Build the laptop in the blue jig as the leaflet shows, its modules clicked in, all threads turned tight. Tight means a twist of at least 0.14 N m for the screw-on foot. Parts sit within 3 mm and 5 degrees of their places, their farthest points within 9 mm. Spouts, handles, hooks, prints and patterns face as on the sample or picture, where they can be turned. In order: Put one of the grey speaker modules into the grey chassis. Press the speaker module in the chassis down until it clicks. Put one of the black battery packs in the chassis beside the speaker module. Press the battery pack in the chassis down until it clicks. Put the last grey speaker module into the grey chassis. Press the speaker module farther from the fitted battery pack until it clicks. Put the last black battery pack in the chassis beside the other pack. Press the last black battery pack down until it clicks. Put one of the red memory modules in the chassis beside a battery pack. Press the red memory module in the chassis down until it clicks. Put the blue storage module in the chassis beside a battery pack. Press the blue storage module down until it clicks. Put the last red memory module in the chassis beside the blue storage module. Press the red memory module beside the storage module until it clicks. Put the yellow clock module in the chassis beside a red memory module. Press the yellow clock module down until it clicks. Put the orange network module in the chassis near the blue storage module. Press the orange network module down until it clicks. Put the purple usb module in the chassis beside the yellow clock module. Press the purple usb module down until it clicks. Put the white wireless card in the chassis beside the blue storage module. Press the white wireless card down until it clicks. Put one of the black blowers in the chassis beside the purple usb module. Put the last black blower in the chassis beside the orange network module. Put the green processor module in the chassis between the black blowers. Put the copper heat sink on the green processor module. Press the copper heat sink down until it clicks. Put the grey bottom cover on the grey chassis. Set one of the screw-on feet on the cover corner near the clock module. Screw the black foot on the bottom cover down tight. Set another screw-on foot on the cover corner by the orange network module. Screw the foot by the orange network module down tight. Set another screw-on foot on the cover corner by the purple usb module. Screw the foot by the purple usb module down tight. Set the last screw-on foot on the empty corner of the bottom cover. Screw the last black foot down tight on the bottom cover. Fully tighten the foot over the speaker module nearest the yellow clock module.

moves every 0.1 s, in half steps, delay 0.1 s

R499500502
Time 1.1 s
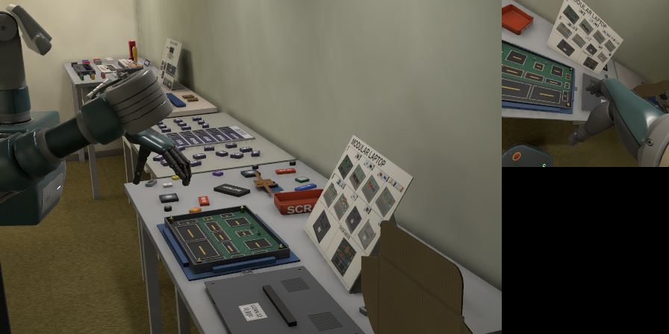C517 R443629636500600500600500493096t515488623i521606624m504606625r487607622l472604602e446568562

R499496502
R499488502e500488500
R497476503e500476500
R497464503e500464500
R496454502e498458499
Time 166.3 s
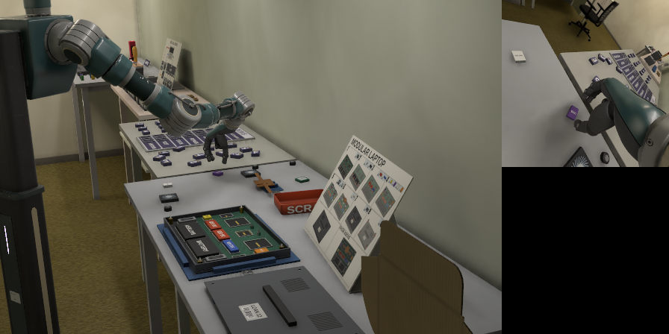C517 R463672831500600500423500564046t515516625i524577625m507577626r490540566l479539560e442615751

R497502500500500500500
hold
hold
hold
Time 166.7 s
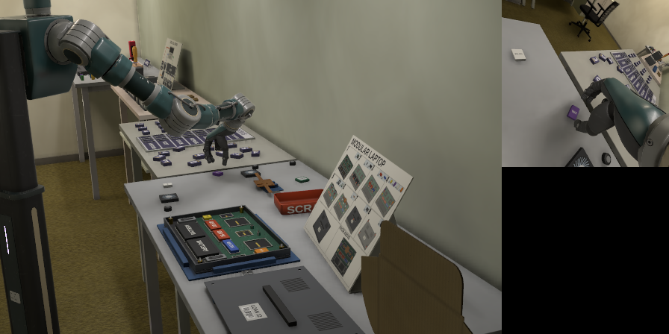C517 R463672831500600500423500564046t515516625i524577625m507577626r490540566l479539560e441615751

hold
R497498497
R495498496
hold
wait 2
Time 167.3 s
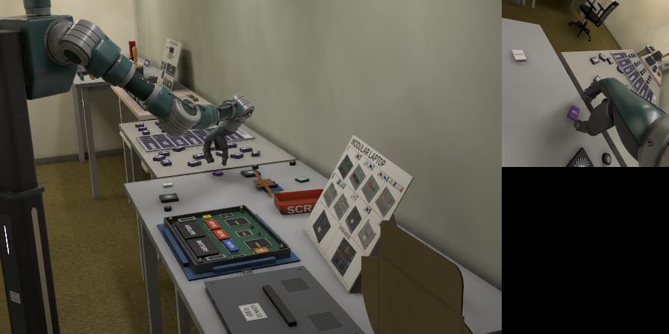C517 R463672831500600500423500564046t515516625i524577625m507577626r490540566l479539560e441615750

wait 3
R497508500
R497518500500502500500
R496530499
R497538497t500503500i500497500m500496500
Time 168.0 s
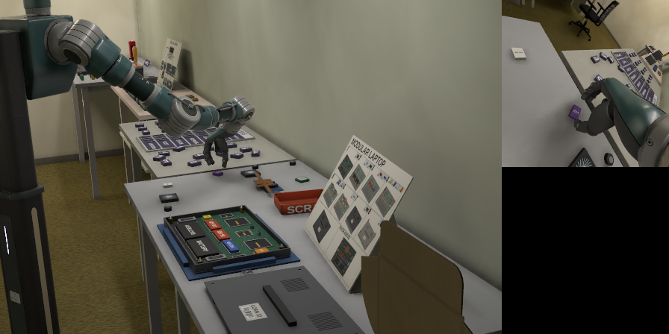C517 R463676831500600500424500564046t515516625i524577625m507577626r490540566l479539560e441615751

R497538497t500505500i500495500m500494500
R497530500t500505500i500495500
R497516500t500505500i500495500m500494500
R496506499t500505500i500495500m500494500
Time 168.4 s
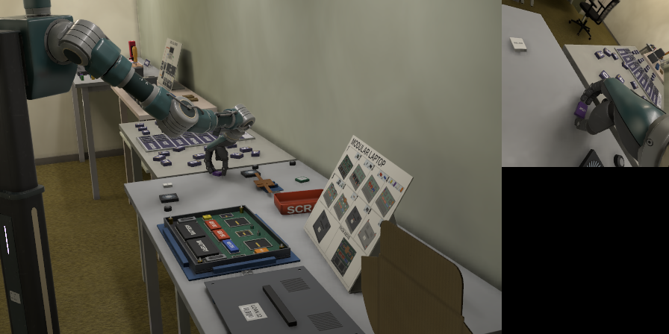C517 R463682831500600500423500564036t516521625i524572625m507571626r490540566l479539560e439616754

Rt499505500i500495500m500494500
Rt500506500i500495500m500494500
Rt500507499i500495500m500494499
Rt500503499i500495500m500499499
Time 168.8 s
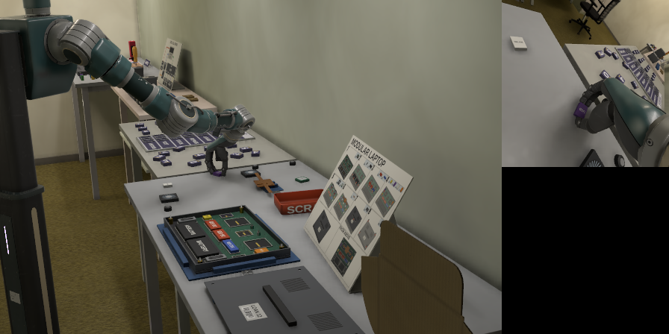C517 R463682831500600500424500564029t515522625i524566626m507565626r490540566l479539560e439616753

Rt500507499i500499500m500497499
Rt500511498i499498499m499496498r500500498l500500498
Rt500512498r500500497l501500497
R496496499i500497499
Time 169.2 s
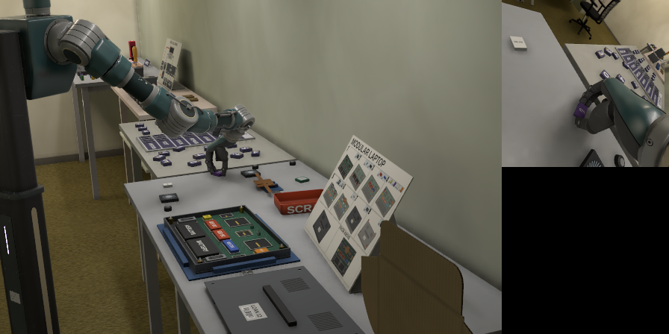C517 R463682831500600500424500564028t515522625i523566625m506564625r490540564l479539558e439616753

R496484499i500497499m500496499r500500497l501501497
R497458497500502500500m500495499r500500497
R499428492l500500498
R504422467500514500500t501510498m500494498r500500497l500500498
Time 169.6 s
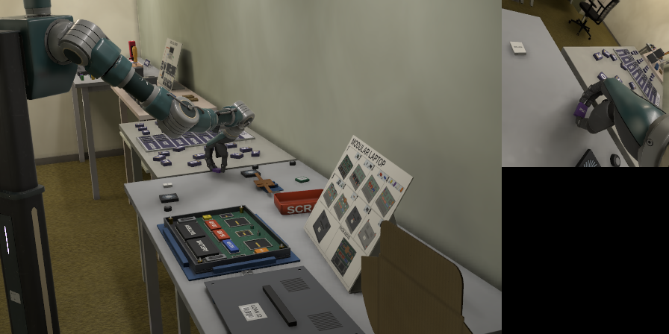C517 R463675830500600499424500565027t515523625i524566625m506565626r490540561l479540555e441616750

R508442429502532501500
R511468401500546500500
R512484389500554500500r499501499l500501499
R511492391500558500500
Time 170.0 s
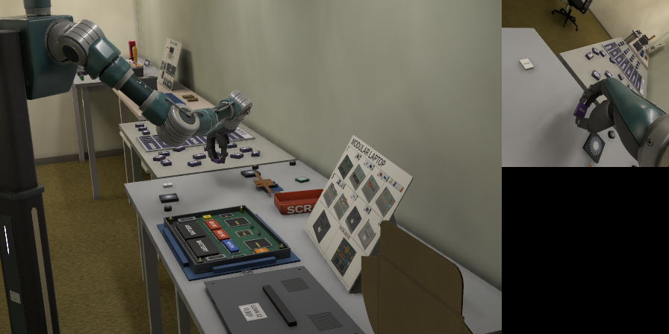C517 R465666814500600500445500583027t515523625i524566625m507565626r490540559l479540553e441618725

R510498392499560502500
R510500392499558502500r500501499l500501499
R510500392500558500500e455484381
R511502391500558500500
